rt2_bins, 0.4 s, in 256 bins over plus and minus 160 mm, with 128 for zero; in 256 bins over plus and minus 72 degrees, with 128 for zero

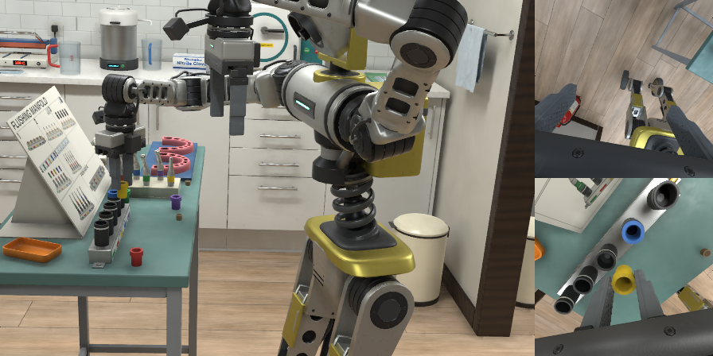R 444 -228 129, -1 0 -100, -75 -66 0, 26. L 338 272 389, 0 0 -100, 0 -100 0, 110. Base. Camera 595 1270 626, -30 -91 -30, -95 30 5

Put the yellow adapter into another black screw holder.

0 147 131 124 128 128 128 255 128 128 128 128 128 128 0 128 128 128
